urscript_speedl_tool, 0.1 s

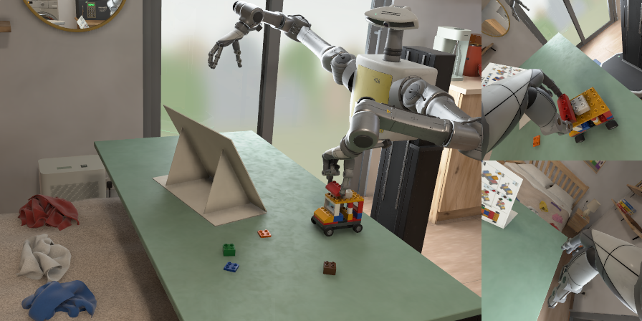R -34 420 2280, 0 100 0, -92 0 -38, 104, tips 9 -10 133, 25 112 135, 6 113 135, -11 113 131. L 315 610 1493, -2 100 2, 40 2 -91, 38, tips 12 -12 134, 18 -85 135, 7 -48 68, -11 -46 60. Base. Camera 749, 2 34 94, 100 -6 0

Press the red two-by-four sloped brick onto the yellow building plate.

speedl(in_tool([0.000, 0.000, 0.000, 0.00, 0.00, 0.00]), a=5) # right
rq_move(0) # right
set_thumb([0.000, 0.000, 0.000]) # right
set_index([0.000, 0.000, 0.000]) # right
set_middle([0.000, 0.000, 0.000]) # right
set_ring([0.000, 0.000, 0.000]) # right
speedl(in_tool([0.011, -0.001, 0.028, 0.00, 0.00, 0.00]), a=5) # left
rq_move(198) # left
set_thumb([0.000, 0.000, 0.000]) # left
set_index([0.000, 0.000, 0.000]) # left
set_middle([0.000, 0.000, 0.000]) # left
set_ring([0.000, 0.000, 0.000]) # left
set_base([0.000, 0.000, 0.00])
